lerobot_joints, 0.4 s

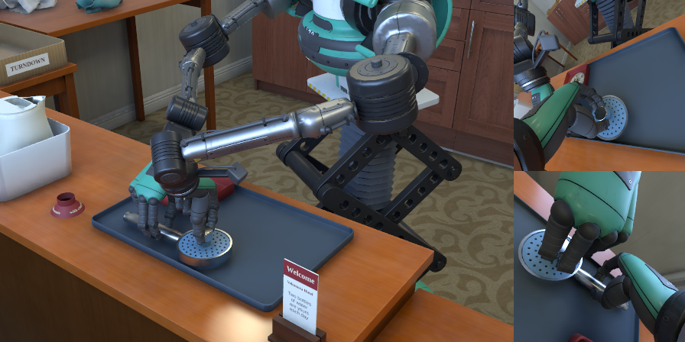R joints 73 -3 -86 68 37 -56 44, 527 194 26, 2 0 -100, 81 58 2, 19, tips 15 29 124, 21 64 125, 10 63 124, -11 42 56, -22 42 51. L joints 86 56 -93 77 122 -85 -108, 470 281 60, 0 0 -100, 55 84 0, 24, tips 16 -27 124, 24 -66 125, 6 -66 125, -10 -40 61, -21 -39 55. Torso joints 218. Base. Camera 726 1193 680, -32 -82 -47, -93 37 -1
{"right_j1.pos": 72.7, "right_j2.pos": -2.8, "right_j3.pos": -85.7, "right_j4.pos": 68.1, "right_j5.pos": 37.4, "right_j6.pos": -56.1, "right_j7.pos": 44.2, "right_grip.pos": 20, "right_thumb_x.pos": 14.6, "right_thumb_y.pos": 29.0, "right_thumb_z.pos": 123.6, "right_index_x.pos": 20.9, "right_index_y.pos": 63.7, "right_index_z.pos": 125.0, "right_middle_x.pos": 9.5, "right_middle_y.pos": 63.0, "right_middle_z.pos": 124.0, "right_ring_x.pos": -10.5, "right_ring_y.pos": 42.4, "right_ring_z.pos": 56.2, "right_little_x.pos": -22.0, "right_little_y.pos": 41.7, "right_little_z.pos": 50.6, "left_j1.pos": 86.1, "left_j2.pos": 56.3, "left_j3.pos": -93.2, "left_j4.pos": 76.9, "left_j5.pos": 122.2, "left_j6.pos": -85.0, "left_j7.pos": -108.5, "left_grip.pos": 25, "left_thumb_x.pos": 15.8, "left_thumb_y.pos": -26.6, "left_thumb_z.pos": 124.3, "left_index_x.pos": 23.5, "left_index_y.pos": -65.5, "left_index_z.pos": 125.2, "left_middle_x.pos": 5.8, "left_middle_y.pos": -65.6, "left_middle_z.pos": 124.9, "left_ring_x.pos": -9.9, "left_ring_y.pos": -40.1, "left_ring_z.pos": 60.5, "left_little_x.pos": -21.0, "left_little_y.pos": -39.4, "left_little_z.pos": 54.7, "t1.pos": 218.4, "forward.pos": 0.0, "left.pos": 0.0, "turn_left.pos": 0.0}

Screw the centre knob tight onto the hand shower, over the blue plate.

{"right_j1.pos": 72.0, "right_j2.pos": -3.1, "right_j3.pos": -86.3, "right_j4.pos": 66.8, "right_j5.pos": 37.3, "right_j6.pos": -55.2, "right_j7.pos": 44.0, "right_grip.pos": 5, "right_thumb_x.pos": 22.0, "right_thumb_y.pos": 75.4, "right_thumb_z.pos": 97.4, "right_index_x.pos": 20.2, "right_index_y.pos": 38.9, "right_index_z.pos": 115.1, "right_middle_x.pos": 4.5, "right_middle_y.pos": 41.3, "right_middle_z.pos": 113.4, "right_ring_x.pos": -10.7, "right_ring_y.pos": 42.6, "right_ring_z.pos": 56.1, "right_little_x.pos": -21.5, "right_little_y.pos": 41.7, "right_little_z.pos": 50.5, "left_j1.pos": 90.9, "left_j2.pos": 42.3, "left_j3.pos": -99.7, "left_j4.pos": 70.4, "left_j5.pos": 109.0, "left_j6.pos": -105.5, "left_j7.pos": -147.5, "left_grip.pos": 10, "left_thumb_x.pos": 15.9, "left_thumb_y.pos": -43.3, "left_thumb_z.pos": 120.0, "left_index_x.pos": 22.5, "left_index_y.pos": -57.7, "left_index_z.pos": 123.1, "left_middle_x.pos": 5.8, "left_middle_y.pos": -59.2, "left_middle_z.pos": 122.7, "left_ring_x.pos": -10.0, "left_ring_y.pos": -40.6, "left_ring_z.pos": 57.8, "left_little_x.pos": -21.1, "left_little_y.pos": -40.3, "left_little_z.pos": 52.3, "t1.pos": 217.6, "forward.pos": -0.1, "left.pos": -0.1, "turn_left.pos": 0.0}
